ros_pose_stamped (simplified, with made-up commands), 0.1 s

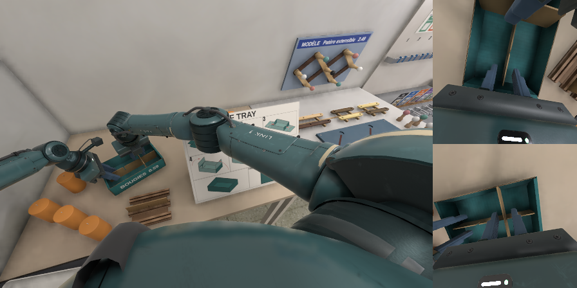R 617 58 911, 28 7 -96, 24 -97 0, 28. L 583 162 886, 10 -38 -92, -97 -24 -1, 33. Base. Head -28 47. Camera 100 -37 1417, 61 -32 -73, -46 -89 0
right_pose: {position: {x: 0.6165, y: 0.0578, z: 0.9114}, orientation: {x: -0.982, y: -0.118, z: -0.146, w: 0.017}}
right_gripper: {position: 0.0280}
left_pose: {position: {x: 0.5830, y: 0.1618, z: 0.8864}, orientation: {x: 0.770, y: -0.605, z: 0.160, w: 0.122}}
left_gripper: {position: 0.0330}
base: {forward: 0.0000, left: 0.0000, turn_left: 0.000}
head: {pan: -0.481, tilt: 0.819}

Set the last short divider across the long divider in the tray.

right_pose: {position: {x: 0.6160, y: 0.0582, z: 0.9109}, orientation: {x: -0.982, y: -0.118, z: -0.146, w: 0.017}}
left_gripper: {position: 0.0730}
base: {forward: 0.0000, left: 0.0001, turn_left: 0.000}
